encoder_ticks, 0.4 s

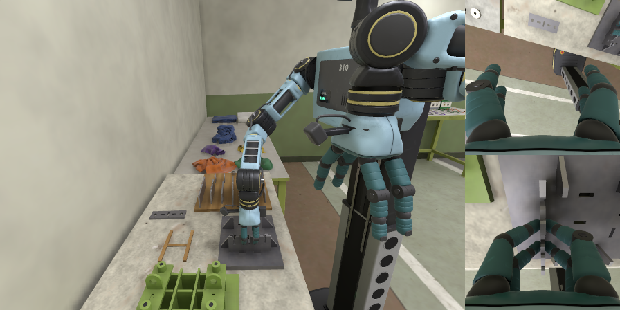R joints 48 1 -88 63 -129 74 -9, 407 43 54, -1 -1 -100, -23 -97 1, 0, tips 19 -7 131, 19 8 131, -19 8 131, -19 -7 131. L joints 84 96 -74 127 -83 98 -59, 343 382 391, 0 0 -100, 0 -100 0, 112, tips 19 66 131, 19 -66 131, -19 -66 131, -19 66 131. Torso joints 936. Base. Camera 587 637 583, -20 -92 -35, -97 23 -3
2598,2060,1049,2770,583,2893,1945,0,19,-7,131,19,8,131,-19,8,131,-19,-7,131,3003,3143,1210,3492,1100,3161,1379,112,19,66,131,19,-66,131,-19,-66,131,-19,66,131,936,0,0,2048

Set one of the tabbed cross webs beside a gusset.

2593,2053,1046,2753,580,2881,1940,0,19,17,116,19,-30,100,-19,-28,102,-19,29,103,3003,3143,1210,3492,1100,3161,1380,112,19,66,131,19,-66,131,-19,-66,131,-19,66,131,936,0,0,2048
